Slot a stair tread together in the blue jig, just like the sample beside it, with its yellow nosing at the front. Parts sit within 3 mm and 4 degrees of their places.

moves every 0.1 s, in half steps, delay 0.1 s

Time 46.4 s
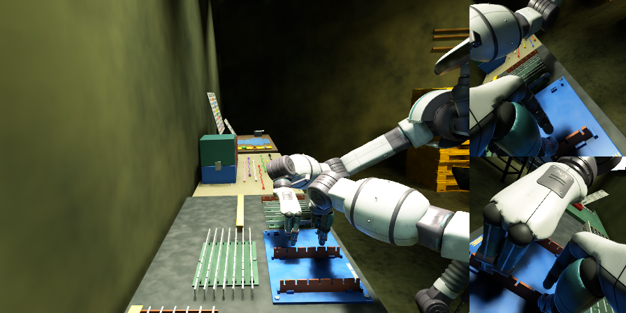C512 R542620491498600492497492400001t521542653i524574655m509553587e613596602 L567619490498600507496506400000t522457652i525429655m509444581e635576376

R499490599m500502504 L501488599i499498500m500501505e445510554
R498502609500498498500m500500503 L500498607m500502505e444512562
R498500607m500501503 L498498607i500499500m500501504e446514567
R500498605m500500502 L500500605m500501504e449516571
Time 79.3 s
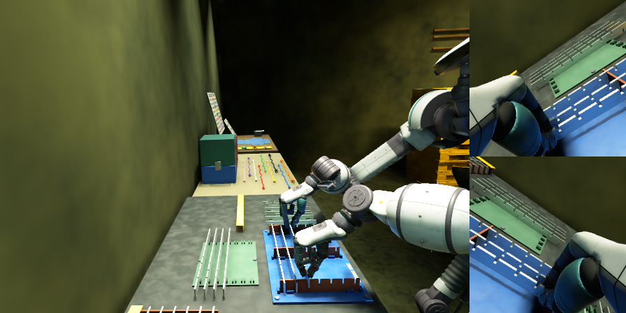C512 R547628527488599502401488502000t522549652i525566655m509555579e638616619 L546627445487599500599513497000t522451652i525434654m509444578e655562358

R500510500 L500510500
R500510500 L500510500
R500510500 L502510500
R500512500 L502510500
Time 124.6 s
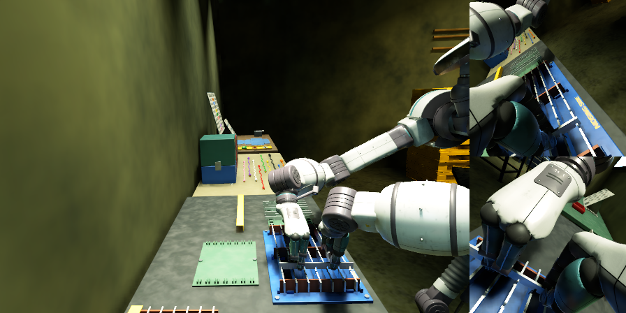C512 R540624452499600494497494400000t521550652i525567655m509556578e603588571 L566622450498600507497507400000t521451653i525434655m509444578e652555357

hold
R500504502 L500502502500502498500
R500506502498500498500 L500502502499502496500
R500508502499500496500 L498506500
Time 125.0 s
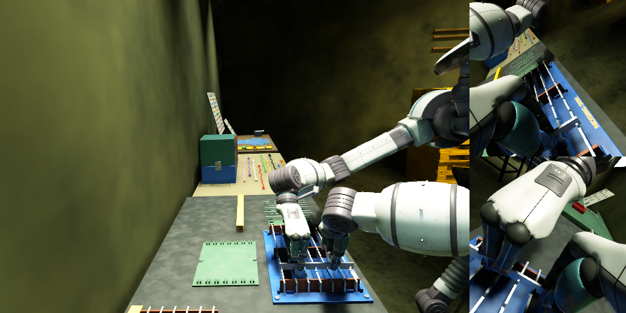C512 R540624452499600494497494400000t521550652i525567655m509556578e603589571 L566623450499600508496507400000t521451653i525434655m509444578e652556358

R500510502 L498508500
R500510500 L500510500
R500510498 L500510500
R502510498 L500512500
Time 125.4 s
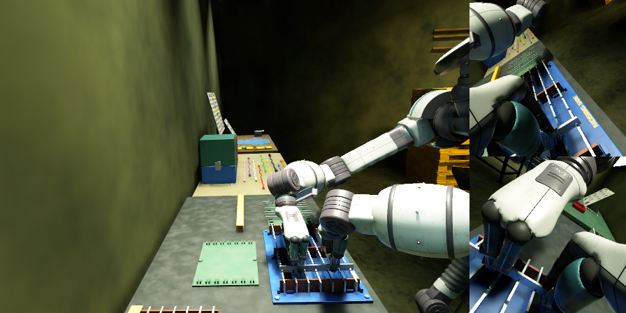C512 R540627452501600493496493400000t521550652i525567655m509556578e604590571 L565624450500600507496507400000t521451653i525434655m509444578e651557358

R502512500 L500512500
R500512500 L500512500
R500510500 L500510500
R502510500 L500510500
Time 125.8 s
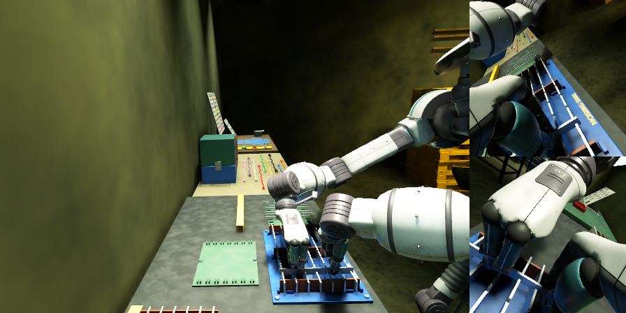C512 R540629452501600493496493400000t521550652i525567655m509556578e604591570 L565627450500600507496507400000t521451653i525434655m509444578e651558359

R502512500 L500512500
R500512500 L500512502
R500508500
R500504500500500500500 L500504500
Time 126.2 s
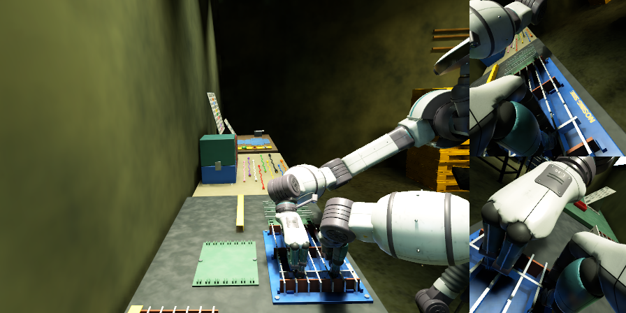C512 R540631452501600493496493400000t521550652i525567655m509556578e605592570 L566629450500600507496507400000t521451653i525434655m509444578e651558359

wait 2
R500502500t503519493i504477491 L500502500t503479492i504522491
R500500500t500502499i500498499 L500500500t500498499i500502499
R500498500t500499500i499500500 L500498502t500501500i500499500
Ri498500500 L500496502
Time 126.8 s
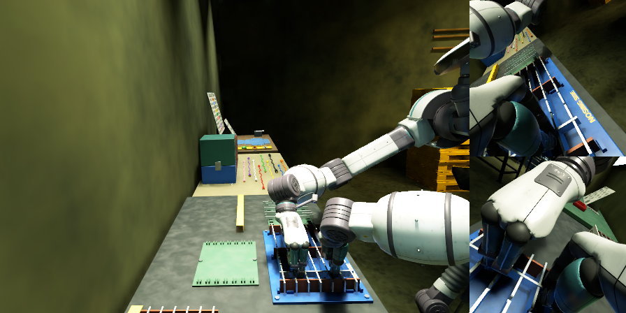C512 R540631452501600493496493400000t521549652i525568656m509556578e605592570 L566629450500600507496507400000t521452653i525433655m509444578e651558359

R500494500t500499500i500500499 L500494500t500500499i500499500
R500490500i500500499 L500490500t500500499
R500478500t500496500i500504499 L500478500t500503499i499496499
R499462506t500495500i499506499m500499506 L499462506t500505500i499494499m500501506
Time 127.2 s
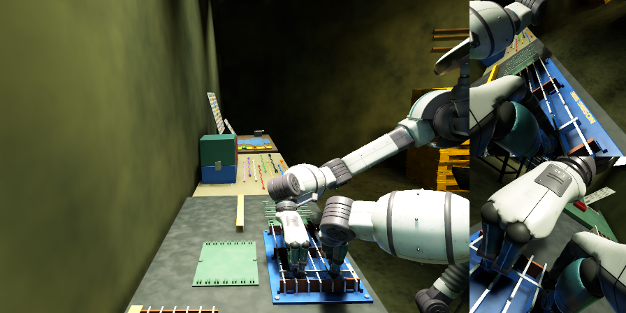C512 R541629452501600493496493400000t521546653i524569655m509556578e604591570 L566627450500600507496507400000t521454653i525431656m509444578e651558359

R500448528m500499505 L500450528i499495500m500502508e485478504
R502446557t501498500i500502500m500499510 L502448557t500502501m500501510e472480512
R499466587m500500506 L499464585m500500505
R501490603t500501501m500500504e514502585 L501488603i500501500m500499504
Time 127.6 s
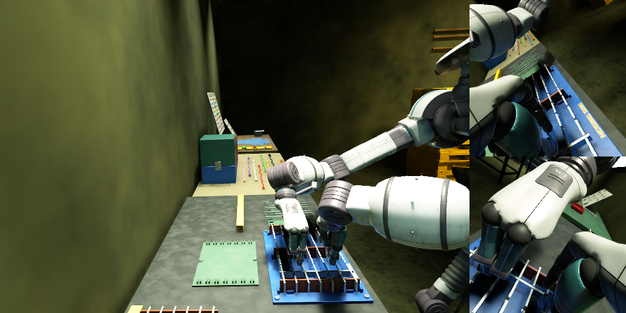C512 R541619460500600493496493400002t521542653i524574655m509554586e604588580 L566617458500600507496507400003t521458653i524426655m509446587e646555361

R500502609m500500503e519506590 L500502609t500499500m500500503
R498500609m500500503e521506586 L500500609m500500503
R502504607m500500504e526506583 L502502607m500500502
R502502607500498500500 L502500607m500500502
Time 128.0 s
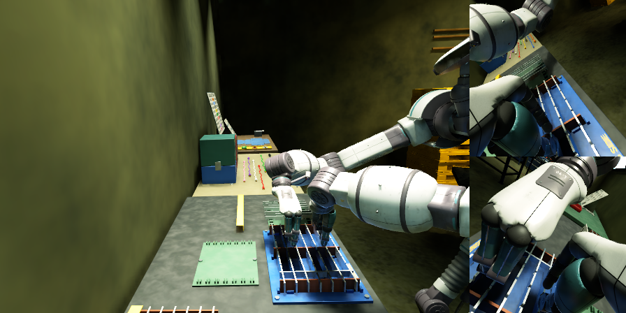C512 R541619484501600493496493400001t521543654i524574655m509554591e609590600 L566617482501600506496506400002t521458653i524426655m509445591e633558371

R500500609 L502500607
R500502609 L502502609502498502500e443512558
R500502609 L500500609e444506560
R500502607502500498500 L502500607e444506566
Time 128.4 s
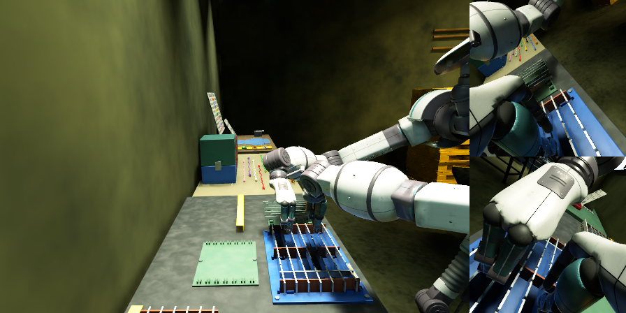C512 R541619507500600492497492400001t521543654i524574655m509554592e616590617 L566617506500600507496507400001t521458653i524427655m509445593e620560384

R500500607 L502500607e445508571
R502502607 L502502607e448510575
R500500609 L500500607e450506577
R500500607502500500500 L500500607502500502500e454504580
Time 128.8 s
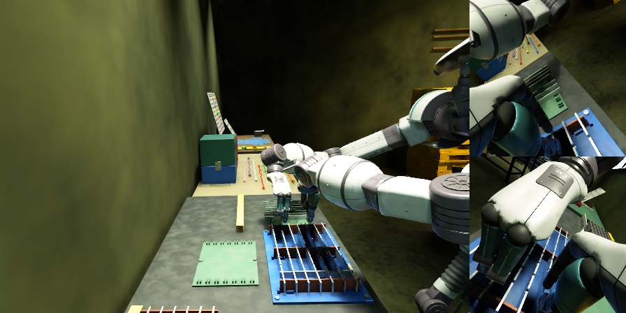C512 R541618531500600493497493400001t521543654i524574655m509554592e624589631 L566617529500600507497507400001t521458653i524427655m509445593e608561400

R502504607 L502504607e455506582
R500500607 L502500607e459504587
R500510607 L502508606e464508590
R499516601500500500500 L501516601e471510587
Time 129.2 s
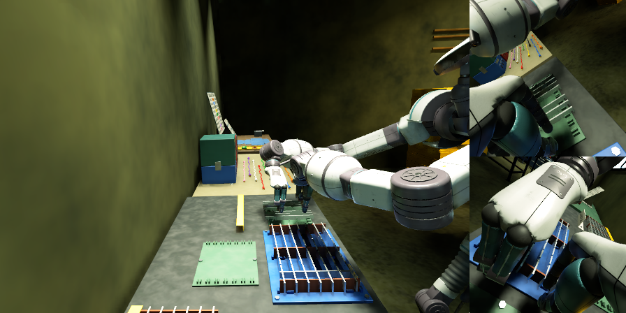C512 R541619554500600493497493400001t521543654i524574655m509554592e632586643 L566617553500600507496507400001t521458653i524427655m509445593e599563420

R501542573 L501544575502500502500
R502568541 L500568542
R500562516 L500566514
R498544502 L498546500
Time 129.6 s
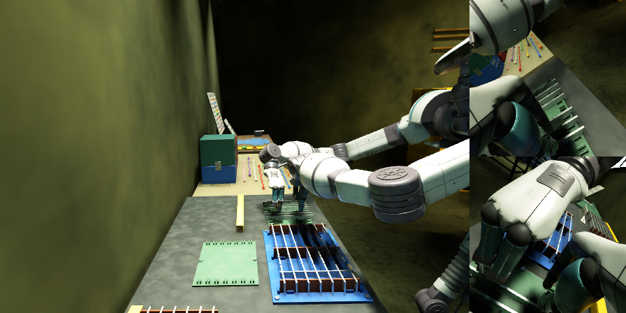C512 R542630569500600493497493400001t521543654i524574655m509554592e638589646 L566628567500600507496507400001t521458653i524427655m509445593e597569431

R498532498 L501534496
R502528500 L502528498e502508500
R502516502 L500516500e500502500
hold
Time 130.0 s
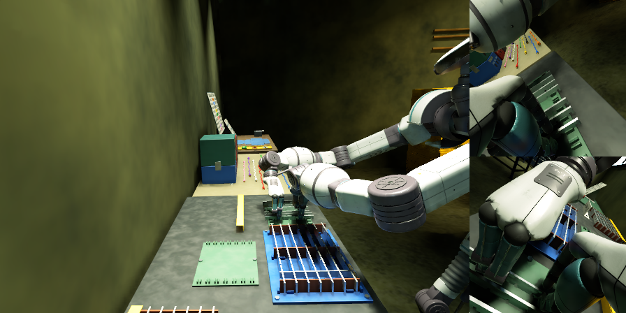C512 R542636568500600493497493400001t521543654i524574655m509554592e638591645 L566634567499600508496508400001t521458653i524427655m509445593e598572431

L500502500
R500500498
hold
hold
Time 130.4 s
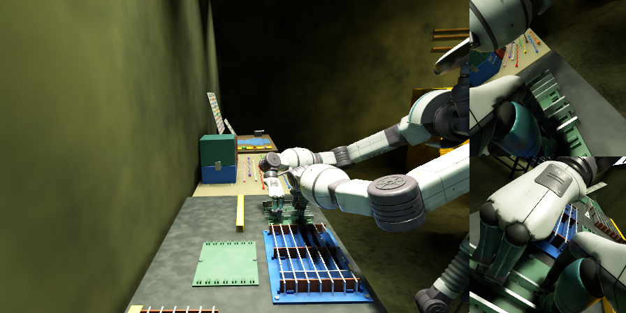C512 R542636568500600494497494400001t521543654i524574655m509554592e638591645 L566635567499600508496508400001t521458653i524427655m509445593e598572431

R499500504t500502499i500498500 Lt500497500i500504500
R499498506i500496500 L500498502t500495500i501506500
Rt500501500 Li501506500
R500500502t500499500i500496500 Lt500495500i501506500
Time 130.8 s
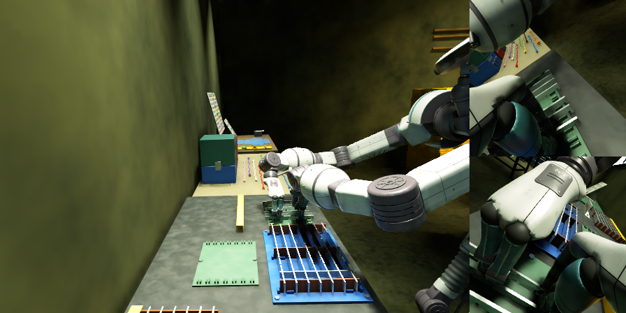C512 R541636569500600493497493400000t521545653i524571655m509554592e639591645 L566635567499600508496508400000t521454653i524430655m509445593e598572431

Ri500496500 Lt500500499i500502500
Ri500496500 Lt501487495i502515494m500500498
Lt503474489i505528487m500501496
R500498500t501513496i502488495m500500499 L500500500t505464483i508537479
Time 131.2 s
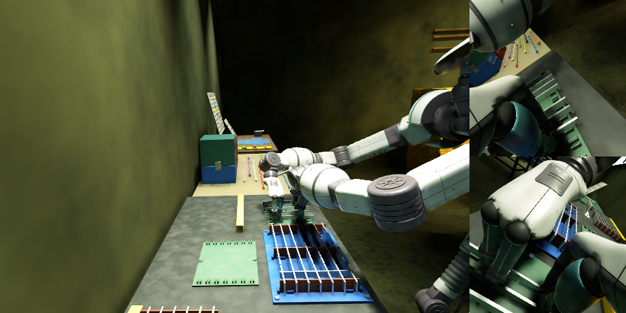C512 R541636569500600493497493400000t521545653i525568655m509554592e639591645 L566635567499600508496508400000t521452652i525433655m509445592e598572431

R502490500t503526490i505475488m500499496 L500490500i508536480m500500496
R502476500t505536483i507467481e495484507 L500474498m500500496
R501448496500498500500t505534484m500500496 L501446494m500500496
R500428484m500500496 L500428484498500500500m500500496
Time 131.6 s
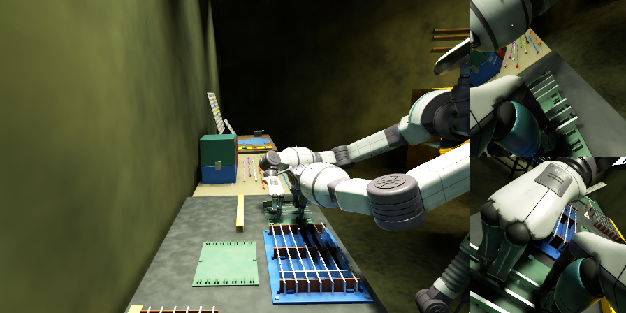C512 R541633569500600494497494400000t522548652i525565654m509553589e638589647 L566631567499600508497508400000t521451652i525434655m509446586e597569430

R501432452m500500496 L499434451e503460456
R500454417m500500496 L500454419m500500496e517470426
R500478395m500500496 L498476394e530486409
R499492387 L497494386m500500497e538494407
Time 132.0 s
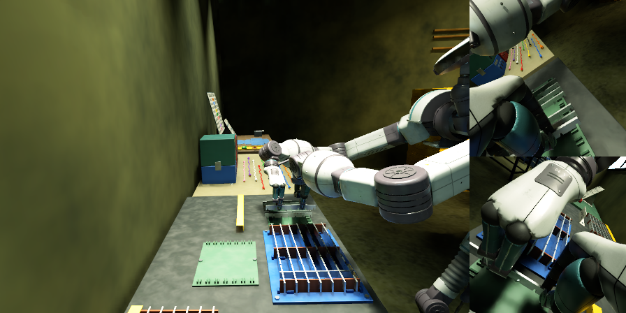C512 R541620557500600493497493400000t522548652i525565654m509554584e631587641 L566618555498600507497507400000t521451652i525434655m509446582e601563416

R499498387m500500496 L497502388m500499498e544498408
R500498391 L498500391e548496412
R502502391 L500502389e551494415
R500500389m500502499 L499500387e555492417
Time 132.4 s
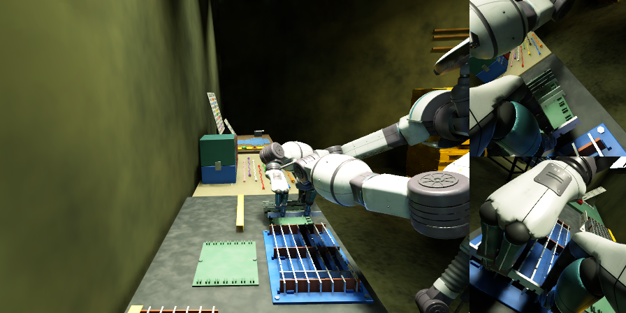C512 R541620533500600494498494400000t522548652i525565654m509554580e622589628 L566618531499600508497508400000t522451652i525434655m509445579e611562396

R501500387 L499500387e556492421
R500500389 L499502387e558492426
R500502389 L499504389e561492430
R499498389 L497500388e562490435
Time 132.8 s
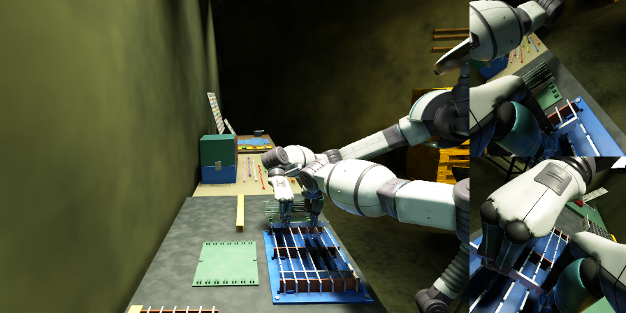C512 R541620508500600494498494400000t522548652i525565654m509556579e614590613 L566618507498600508497507400000t522451652i525434655m509445579e624560380

R500500389500500502500 L497500388500500500500e562488438
R500502389 L499504387e561488442
R501500387 L499502387e560488448
R499498389 L499500389e557486454
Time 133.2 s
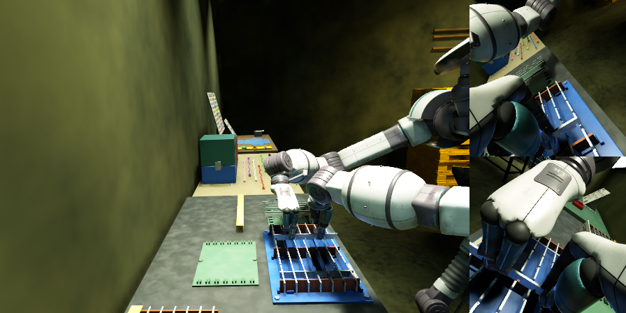C512 R541620484500600494497494400000t522548652i525565654m509556579e607590595 L566619483498600508497508400000t522451652i525434655m509445579e638558367

R499502397 L498504394e552488461
R501508409 L499510409e545494470
R500514443 L498516443e527498484
R499522478 L498522475e509502495
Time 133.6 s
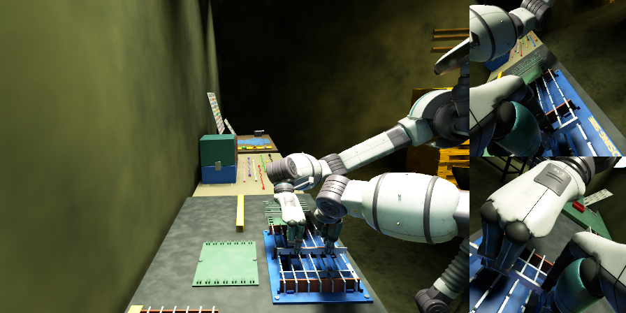C512 R541621463500600494498494400000t521548652i525565654m509556579e604589580 L566619462498600508497508400000t522451652i525434655m509445579e648556360

R501518496 L499518496
hold
R500500502
hold
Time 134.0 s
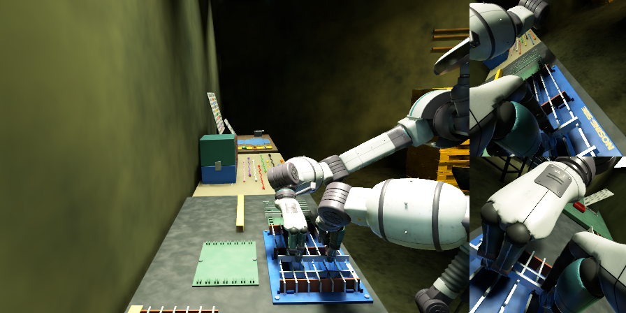C512 R541624462499600494497494400000t521548652i525565654m509556579e605590579 L566622460498600508497507400000t522451652i525434655m509445579e648557360

hold
R498504502500500498500 L498502502500502498500
R497508504499500496500 L497506504499500496500
R500512502 L498510502
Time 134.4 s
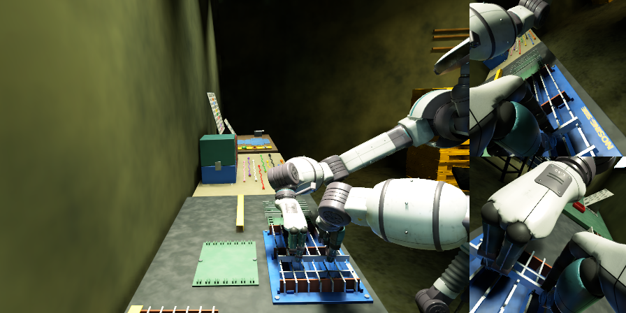C512 R541624462500600494497494400000t522548652i525565654m509556579e605590579 L566622460499600508497508400000t522451652i525434655m509445579e647557361

R500512500 L500510500
R500510500 L500510500
R502510500 L500510500
R500512500 L500512500500502500500
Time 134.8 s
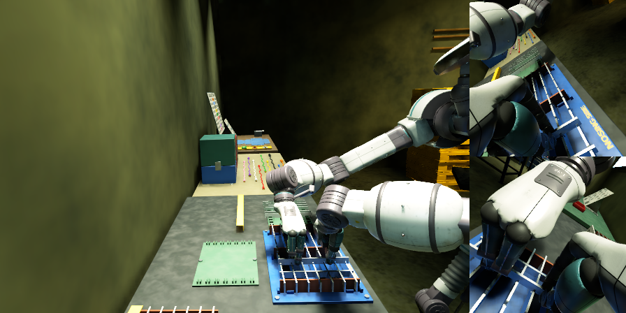C512 R541627462501600493497493400000t521548652i525565654m509556579e605592579 L566625460500600507498507400000t522451652i525434655m509445579e647558361

R500512500 L500512500
R500510500 L500510500
R500510500 L500512500
R500510500 L500512500
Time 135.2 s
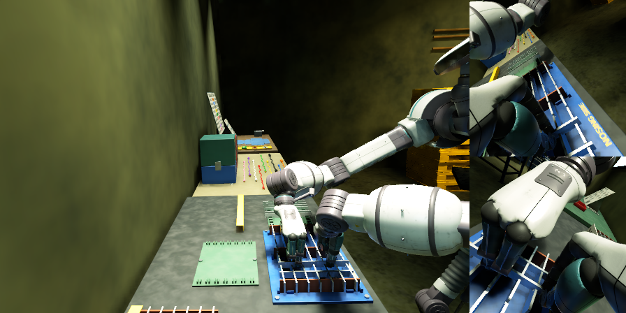C512 R541629462501600493497493400000t522548652i525565654m509556579e606593579 L566627460500600507497507400000t522451652i525434655m509445579e647559361

R500512500 L500512500
R500508500 L500508500
hold
hold
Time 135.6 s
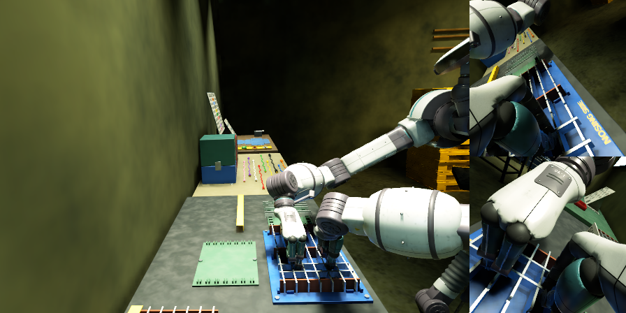C512 R541631462501600493497493400000t521548652i525566654m509556579e606593578 L566629460500600507497507400000t521451652i525434655m509445579e647560362

Rt503524490i504476489 L500502500500500500500t503476490i505526488
R500500500t501507498i501493498 L500500500t501493498i502508497
Rt500499500i499500500 L500498500t500501500i500499500
R502498500i499500500 L500496502
R500496500i500500499 L500496502t500501500
R500492502t500500499i500500499 L500492500i500500499
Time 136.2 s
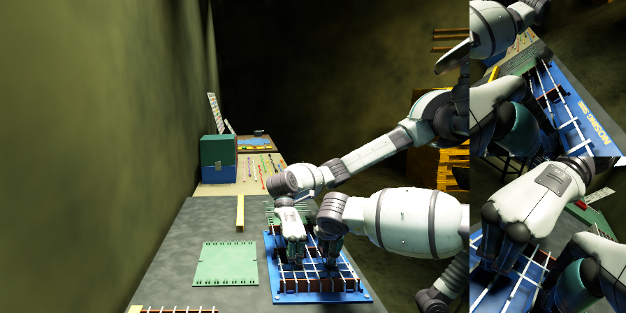C512 R541630462501600493497493400000t521546652i525568655m509556579e606593579 L566629460500600507497507400000t521454653i525432655m509445579e647559362

R500480500t500499500i500501499 L500480500t500502499i499497499
R501466504 L499466504t500503499i499496499
R500448524t500499500 L500450524i499496500m500500501e488480502
R500442551t500499501i499503501m500498504 L501444549t500501501m500501506e474480512
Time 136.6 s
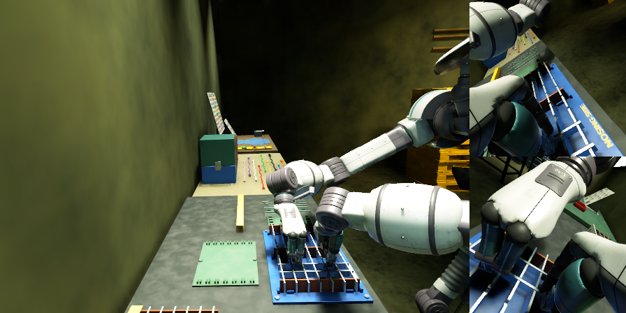C512 R541625463501600493497493400000t521545652i525568654m509556579e605591581 L566623461500600507497507400000t521456652i524429654m509445579e646557361

R500462579t500498501i499504501m500499504 L500460579t500500501i500498501m500501505e460494526
R499488599500500500500m500499509 L501486599t500500501m500500509e448508539
R500506607m500501506 L500504607m500500507e441514546
R500502607i500501500m500500504 L498502607m500500506e440512550
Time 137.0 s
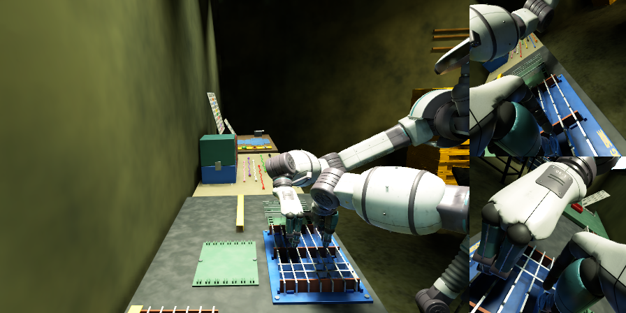C512 R541619481500600493497493400000t521543653i524572655m509554586e608590597 L566617479500600507497507400000t521457653i524426655m509446587e635557369

R500498605m500500503 L502500607m500500504e442512552
R500500605m499499505e529494579 L502498606e443512556
R502502607 L502500606e445510558
R500500607m500500503 L500500607502500502500e444508564
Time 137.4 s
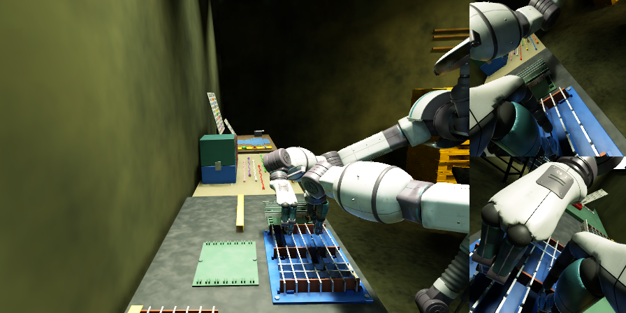C512 R541618504500600493497493400000t521543653i524573655m508554591e614590614 L566617502501600507497507400000t521457653i524426655m509446592e622559381

R500504607 L502502607e446510567
R500500605 L502502607e447508571
R500500605502500500500 L500500605e448506575
R500502607 L500500605e450506577
